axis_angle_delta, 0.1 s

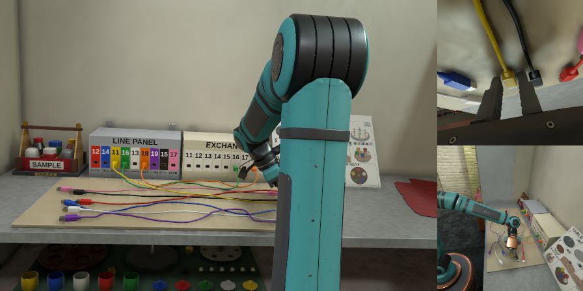R 606 -238 27, -19 -54 -82, 94 -34 1, 22. Camera -344 260 381, 94 -27 -19, -26 -96 6

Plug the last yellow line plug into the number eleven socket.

position: 0.0 0.0 0.0; gripper: 0.0
